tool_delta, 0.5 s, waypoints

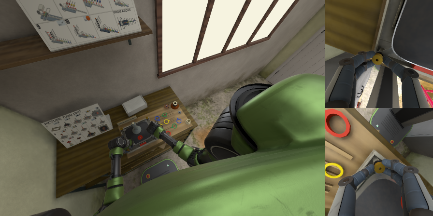R -58 939 289, -7 97 -22, -30 -23 -93, 16, tips 0 -18 145, 12 15 146, -12 16 147. L -278 939 176, -19 97 -14, 78 23 58, 15, tips 0 17 145, 12 -17 147, -12 -15 146. Base. Camera 1820, 0 85 52, 100 0 0

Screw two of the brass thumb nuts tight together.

R503502500501470629485t500509497i500496498m500494498 L499499500499531629485t500491497i500508497m500505498 B500500500
